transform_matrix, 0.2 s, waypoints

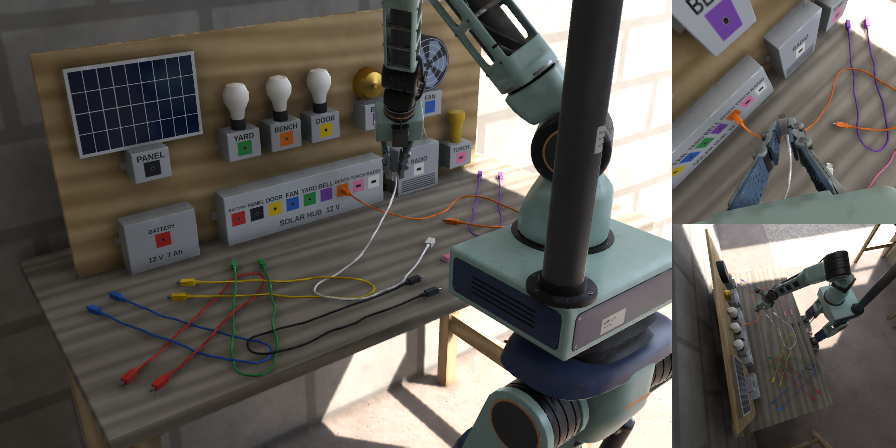R 560 -101 136, 41 -27 -87, -55 -84 1, 15. Base. Camera -566 803 684, 75 -50 -43, -56 -83 -3
matrix: 0.732 -0.546 0.408 0.560 -0.473 -0.837 -0.273 -0.101 0.491 0.007 -0.871 0.136; gripper: 0.015
base: 0.000 0.000 0.000

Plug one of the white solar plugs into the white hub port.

matrix: 0.821 -0.327 0.467 0.593 -0.286 -0.945 -0.160 -0.115 0.494 -0.002 -0.870 0.145; gripper: 0.000
